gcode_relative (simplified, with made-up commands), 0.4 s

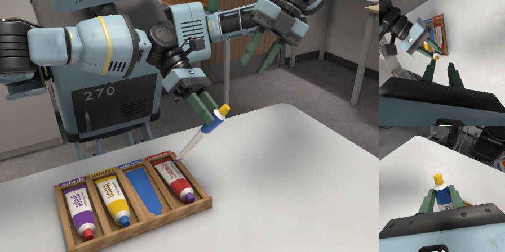R 531 111 173, 77 25 -59, 51 -80 33, 36. L 521 214 269, 0 -58 -81, 39 75 -54, 31. Base. Camera 1117 -204 553, -78 35 -51, 43 90 -5

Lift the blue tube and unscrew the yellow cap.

T1 G91 G1 X-13.4 Y29.9 Z4.6 A-1.3 B-11.7 C8.6 S30.0
T2 G91 G1 X-0.2 Y-18.7 Z-26.9
